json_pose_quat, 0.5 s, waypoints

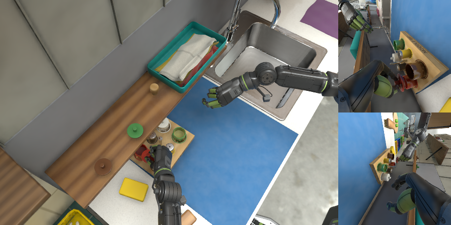R 632 -243 175, 75 3 -66, -4 100 0, 43, tips 15 18 125, 24 75 125, 6 76 125, -10 40 66, -21 39 60. L 680 72 115, 78 10 -62, -11 99 1, 3, tips 15 -33 124, 16 -56 126, 6 -45 63, -10 -43 55, -22 -42 51. Base. Camera 427 283 1038, 29 -38 -88, -79 -61 0
{"right": {"position": [0.632, -0.243, 0.175], "rotation": [0.413, -0.018, 0.910, 0.008], "gripper": 0.043, "thumb": [0.015, 0.018, 0.125], "index": [0.024, 0.075, 0.125], "middle": [0.006, 0.076, 0.125], "ring": [-0.010, 0.040, 0.066], "little": [-0.021, 0.039, 0.060]}, "left": {"position": [0.680, 0.072, 0.115], "rotation": [0.436, -0.050, 0.898, 0.029], "gripper": 0.003, "thumb": [0.015, -0.033, 0.124], "index": [0.016, -0.056, 0.126], "middle": [0.006, -0.045, 0.063], "ring": [-0.010, -0.043, 0.055], "little": [-0.022, -0.042, 0.051]}, "base": [0.000, 0.000, 0.000]}

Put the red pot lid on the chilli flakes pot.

{"right": {"rotation": [0.418, -0.015, 0.908, 0.008], "middle": [0.006, 0.077, 0.125], "ring": [-0.010, 0.040, 0.065]}, "left": {"position": [0.722, 0.065, 0.104], "rotation": [0.438, -0.053, 0.897, 0.029], "gripper": 0.000, "thumb": [0.016, -0.048, 0.119], "index": [0.018, -0.043, 0.120], "ring": [-0.010, -0.044, 0.055], "little": [-0.021, -0.040, 0.052]}}
